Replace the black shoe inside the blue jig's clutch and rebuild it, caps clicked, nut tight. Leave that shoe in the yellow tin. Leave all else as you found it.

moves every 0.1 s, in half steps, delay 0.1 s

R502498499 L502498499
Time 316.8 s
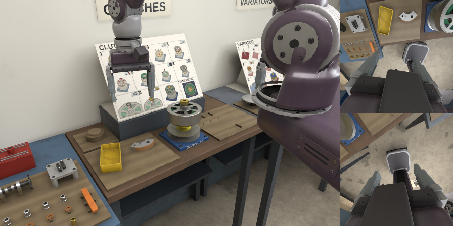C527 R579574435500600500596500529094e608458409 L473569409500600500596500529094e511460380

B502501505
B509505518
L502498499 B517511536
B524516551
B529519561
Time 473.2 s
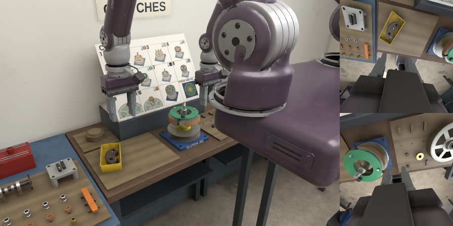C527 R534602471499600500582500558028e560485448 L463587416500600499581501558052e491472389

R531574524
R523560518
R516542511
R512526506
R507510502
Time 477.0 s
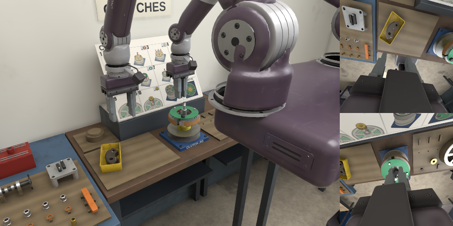C527 R505592468501600500581499558014e549489440 L463587416500600499581501558052e491472389

R489534496
R499526498
R504514499
hold
hold
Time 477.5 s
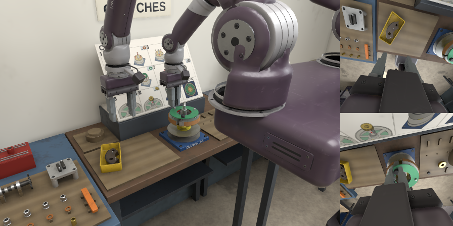C527 R501600466500600500581500558014e546496440 L463587416500600499581501558052e491472389

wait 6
R504500499
R506506501
R503510500
R503514500
R502512499
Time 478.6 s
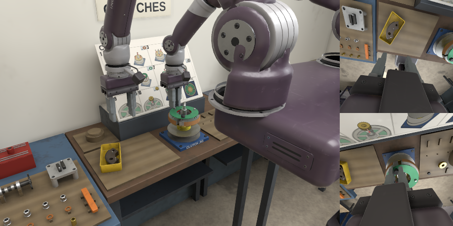C527 R501602466500600500581500558014e545497441 L463587416500600499581501558052e491472389

R503506500
hold
hold
hold
R503502500500500500510
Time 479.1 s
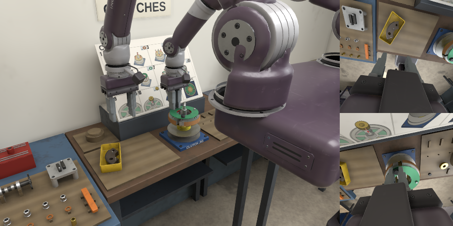C527 R502603466500600500581500558014e545498441 L463587415500600499581501558052e491472389

R503502500500500500508
hold
hold
R503492498
R502486499
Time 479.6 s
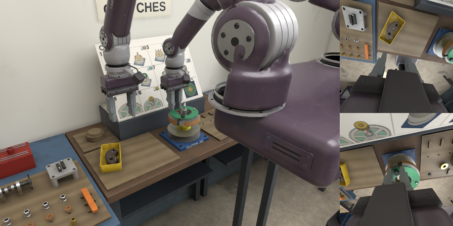C527 R502603467500600500581500558022e545498441 L463587416500600499581501558052e491472389

R500482500
R501482502
R503488500
hold
hold
